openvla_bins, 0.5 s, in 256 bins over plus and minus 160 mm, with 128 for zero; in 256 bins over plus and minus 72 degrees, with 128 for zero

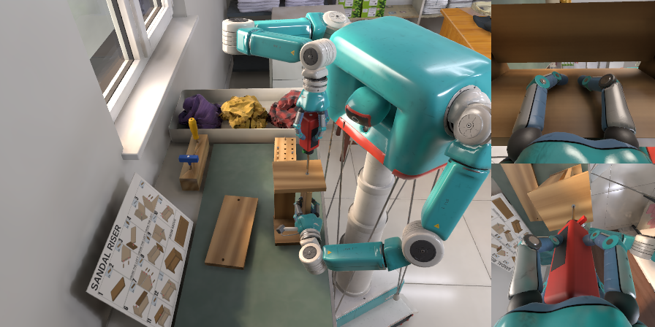R 174 -80 1014, -1 87 49, 49 43 -76, 35, tips 0 -28 122, 27 0 121, 0 21 122, -22 0 122. L 196 128 1223, 1 -67 74, -74 -50 -45, 19, tips 0 19 122, 19 0 123, 0 -14 122, -13 0 122. Base. Camera 1090, -7 -73 -68

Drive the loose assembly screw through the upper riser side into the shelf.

127 120 119 127 126 127 41 128 128 128 128 128 128 128 128 128 128 128 128 128 128 128 128 129 129 7 128 128 128 128 128 128 128 128 129 128 128 128 128 128 128
